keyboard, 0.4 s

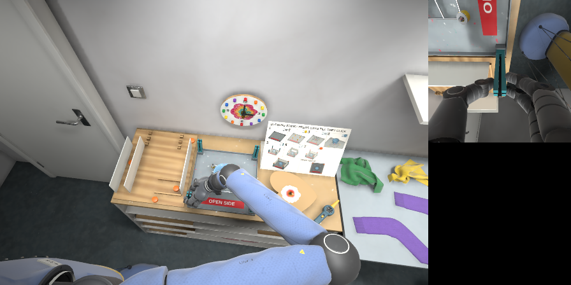R -122 1167 421, -55 83 7, -17 -3 -99, 17, tips 0 -20 176, 15 20 178, -15 20 178. Base. Camera 1312, 0 85 53, 100 0 0

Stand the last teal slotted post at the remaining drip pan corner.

> a1 f10 s1 x15
